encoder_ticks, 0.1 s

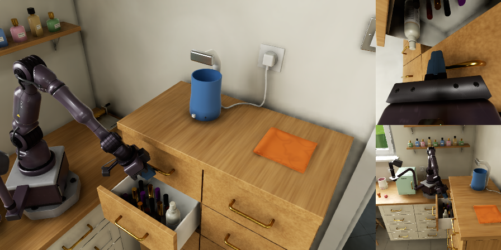R joints 33 20 -1 112 45 29 -76, 406 -199 1032, 54 4 -84, -9 100 0, 0. Camera 407 -891 1722, 15 80 -59, 98 -18 0
2421,2281,2034,3320,2564,2375,1187,0

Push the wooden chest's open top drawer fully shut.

2422,2281,2035,3320,2566,2376,1185,0
